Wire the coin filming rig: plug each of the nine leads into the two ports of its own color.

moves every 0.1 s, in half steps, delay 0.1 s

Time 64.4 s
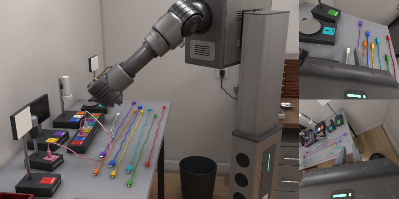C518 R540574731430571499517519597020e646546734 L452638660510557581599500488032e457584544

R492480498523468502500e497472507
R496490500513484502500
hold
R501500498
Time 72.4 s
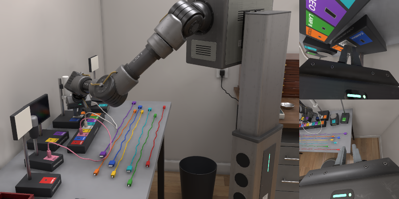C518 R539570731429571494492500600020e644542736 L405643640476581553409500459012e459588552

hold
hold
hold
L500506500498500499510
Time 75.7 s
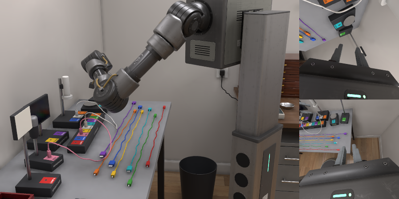C518 R539570731429571495492500600020e644542736 L435603654480555581428435526040e462588540

L555500575494560577500
L556502573493558579500
L553502574493558579500
L552506571493556579500
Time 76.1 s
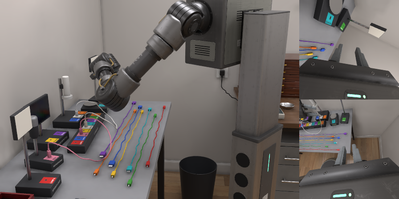C518 R539570731429571495492500600020e644542736 L447603671487549586493413549040e462590551

L554508572492556578500
L555512571492556578500
L554518572492556576500
L554530572492558576500
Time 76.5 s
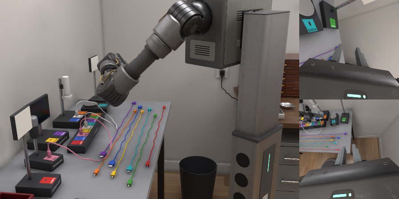C518 R539570731429571495492500600020e644542736 L458606685495549587556429543040e461589563

L549544570491558575500
L544560565492558574500
L541578564492558572500
L534598558493558570500
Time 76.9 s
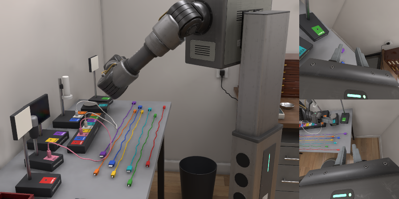C518 R539570731429571495492500600020e644542736 L466615698503553585592465519040e460586574

L526604548496548556500
L516600536498532537500
L508584524499516520500
L504560515
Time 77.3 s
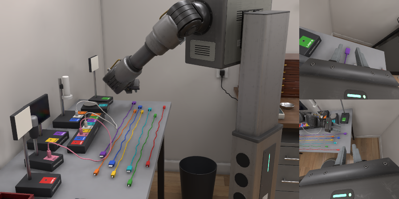C518 R539570731429571495492500600020e644542736 L471637708508557582600500490040e465585589

L502536505
L501514503
hold
hold
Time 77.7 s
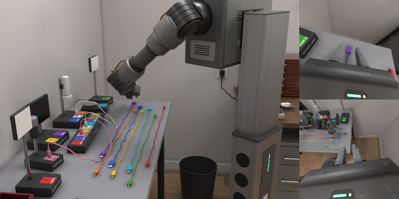C518 R539570731429571494492500600020e644542736 L471641709508557582600500490040e468586591

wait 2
L503508504500502500489
L506518510500504500500
L509528518500508500500
L508532520500508500500
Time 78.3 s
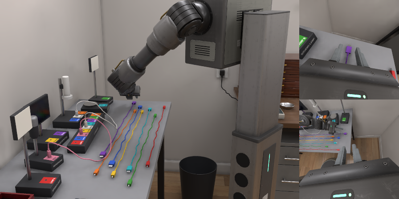C518 R539570731429571495492500600020e644542736 L472644710509557581599500488032e469586594

L506536516
L504532511
L504524506
L501516503
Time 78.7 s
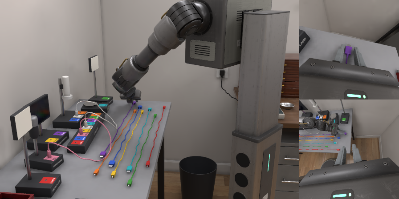C518 R539570731429571495492500600020e644542736 L473650713512557581599500485029e474586600

hold
hold
hold
L499500497500500500471
hold
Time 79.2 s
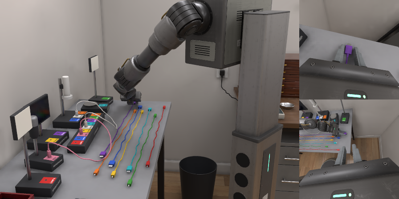C518 R539570731429571494492500600020e644542736 L473652714512557581599500485029e474586600

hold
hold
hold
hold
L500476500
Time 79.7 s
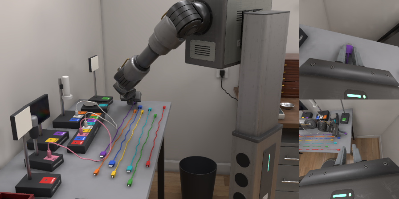C518 R539570731429571494492500600020e644542736 L473652713512557581599500485020e474586600

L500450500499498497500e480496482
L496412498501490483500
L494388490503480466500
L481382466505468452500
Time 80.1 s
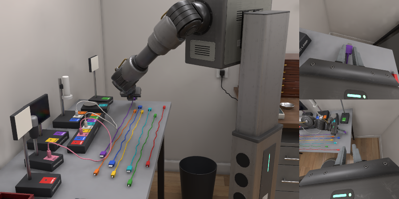C518 R539570731429571494492500600020e644542736 L473640713512556582599493490021e469585594

L468394442504462440500
L459418427504462436500
L455428423504462431500
L457442422501462432500
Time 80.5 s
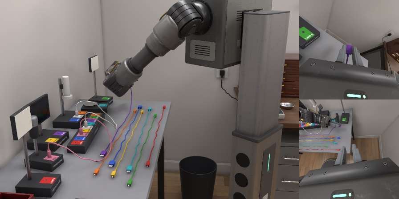C518 R539570731429571494492500600020e644542736 L467621704512550586591460511020e464587581

L456448421500462431500
L457456422496464429500e498510430
L455462423494464429500e497506437
L456466421492464429500
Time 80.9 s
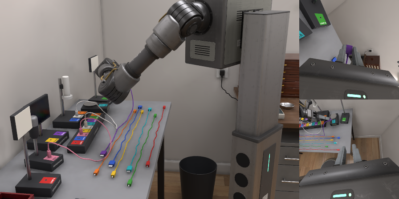C518 R539570731429571494492500600020e644542736 L459611688511545589557424531020e462589566

L456472421490464429500
L456478421487464430500
L456482419483462430500
L454486416479460432500
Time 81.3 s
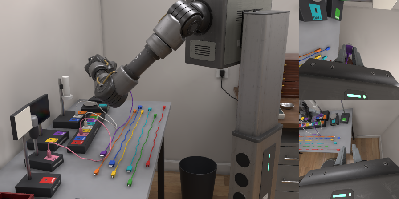C518 R539570731429571494492500600020e644542736 L450605672511545588506411545020e460588554

L454492416476460433500
L455500414473458436500
L453506413472456438500
L452514411470454442500
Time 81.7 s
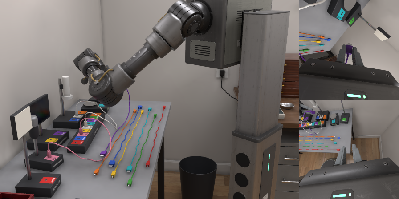C518 R539570731429571494492500600020e644542736 L441603655509555583454428552020e456583543

L449522407468450442500e474452452
L450534405466448446500e476450453
L450548405465446448500e477448456
L460580421465444452500e489474477
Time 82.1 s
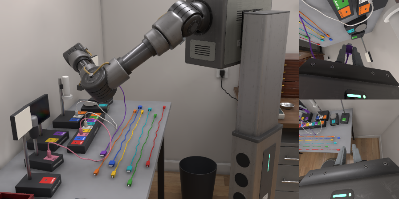C518 R539570731429571494492500600020e644542736 L429608634507570571413470538020e451573532

L471604444467446458500
L487614472476460471500
L495602491485476484500
L501578498
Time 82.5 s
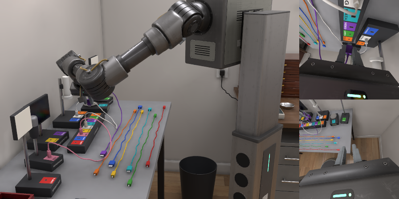C518 R539570731429571495492500600020e644542736 L424628625506581558401499511020e452576533

L503552499
L501524498
hold
hold
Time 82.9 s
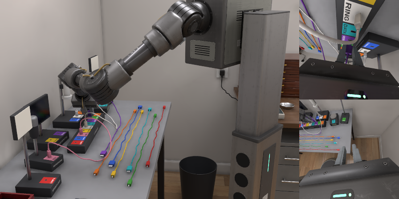C518 R539570731429571495492500600020e644542736 L424637624505582557400500508020e454578534

hold
hold
hold
L500502500
L500506500
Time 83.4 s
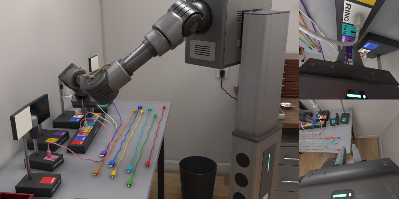C518 R539570731429571494492500600020e644542736 L424637624505582557400500508020e454578534

L500510500500498500500
L500512500
L500512500
L500512500
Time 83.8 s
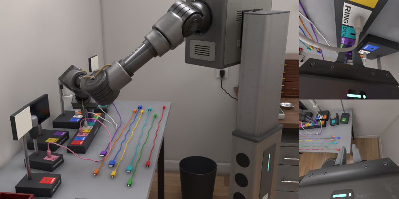C518 R539570731429571494492500600020e644542736 L424639624504582557400500508020e455579534

L500512500
L502512501
L502516501
L500518500
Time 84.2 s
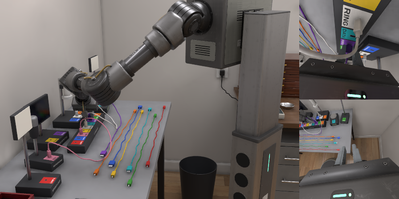C518 R539570731429571495492500600020e644542736 L424641624504582558400500507020e455580534

L500522500
L500526500
L500530500
L500532500
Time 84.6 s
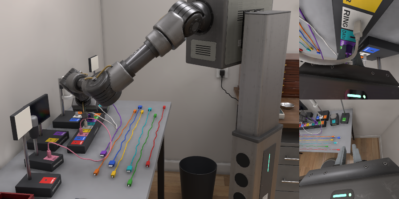C518 R539570731429570495492500600020e644542736 L424643624504581558400500507020e456580535

L500530500
L500534500
L495504502500500500500
L497504501496500498500
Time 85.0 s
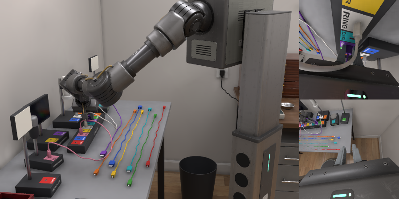C518 R540570731429570495492500600020e644542736 L424643624504581559400500507020e456581534

L499504502
hold
hold
hold
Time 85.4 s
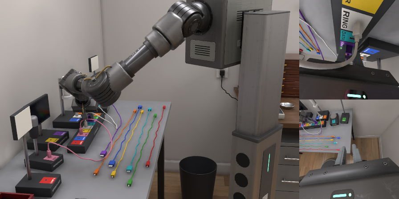C518 R539570731429571495492500600020e644542736 L424643624505581558400500508020e456580535

L499502502
hold
hold
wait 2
L499502502500500500510
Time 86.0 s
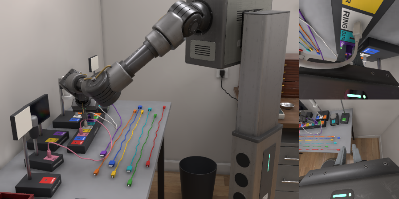C518 R539570731429571495492500600020e644542736 L424643624505582558400501508020e456580535

hold
hold
hold
L499492493
L500480482499500502500
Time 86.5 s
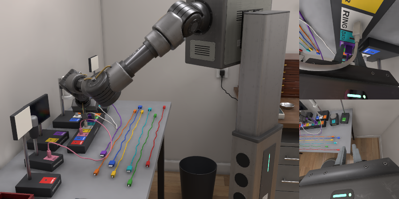C518 R539570731429571494492500600020e644542736 L424643625505582558400501508030e455580535

L500458467
L498436453
L496414443504500500500
L496406443514500498500
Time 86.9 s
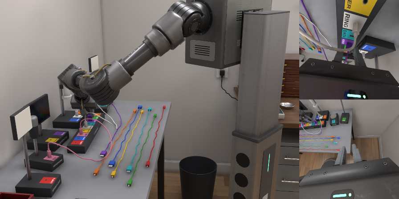C518 R539570731429571494492500600020e644542736 L424635619504582557400500507030e455576529

L497402450521500497500
L497400459526502497500
L497408470523502498500
L499428479517502497500
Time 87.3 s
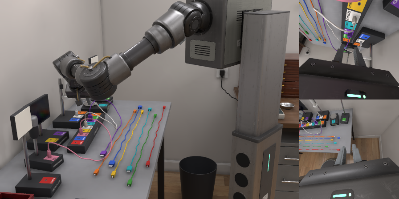C518 R539570731429571494492500600020e644542736 L423613608505573568400500508030e456564510

L499452488510500498500
L500478496
hold
L500500500
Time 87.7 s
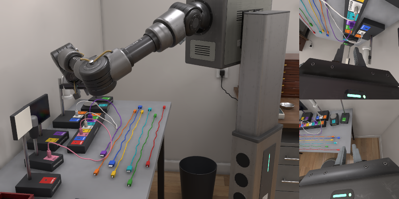C518 R539570731429571494492500600020e644542736 L423605606506569573400500508030e456561507

hold
L500498500501502503500
L504488506506512512500
L508474515508524524500
L515460525514540544500
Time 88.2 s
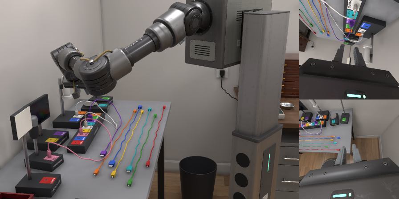C518 R539570731429571495492500600020e644542736 L423604606506567574401495513030e456561507

L518450531519552562500
L522448533521558572500
L521450530518558573500
L519454529517558575500
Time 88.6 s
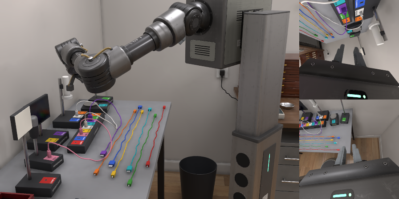C518 R539570731429571495492500600020e644542736 L428593613506560580428448545030e455558505

L518458528517556577500
L518462528516554578500
L518464528513554579500
L518464528509554579500
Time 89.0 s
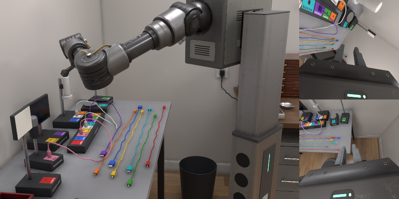C518 R539570731429571495492500600020e644542736 L431586618507555583477420555030e454556506

L519466529506554580500
L519468529502554579500
L519470529501554578500
L520470532498556579500
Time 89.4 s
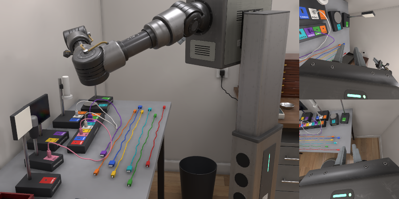C518 R539570731429571495492500600020e644542736 L434579624507556582542423549030e451554509

L524470534495558580500
L525472536492560576500
L526474539492560574500
L526478539491556565500e466474570
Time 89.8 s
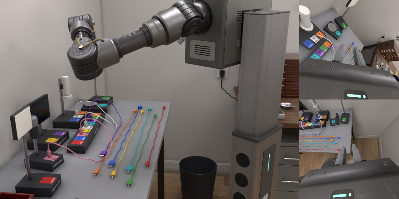C518 R539570731429571495492500600020e644542736 L439574631508563577589461523030e445552520

L527480537493550556500e469458561
L521484530494538541500e476462546
L516490521495526529500e484472534
L508496511498514514500e491484518
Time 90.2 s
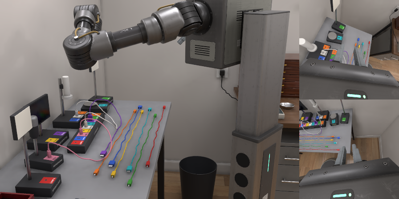C518 R539570731429571495492500600020e644542736 L444570638507570571600498492030e438544533

hold
L500500500
hold
hold
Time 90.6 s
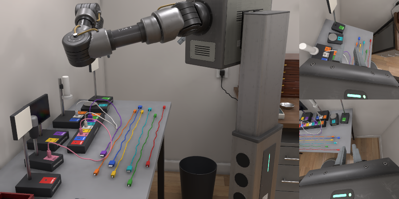C518 R539570731429571495492500600020e644542736 L444570639507570571599500490030e438544534

B500500501
B500500506
B500500514
B500500522
R497500496 L497500496 B500500529
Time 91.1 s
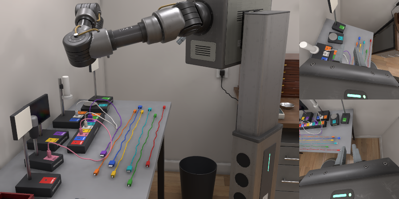C518 R535570730430571493490500599020e639542738 L443570635505570571600500493030e440544529

B500500535
L499500497 B500500541
B500500548
R498500499 L501500498 B500500554
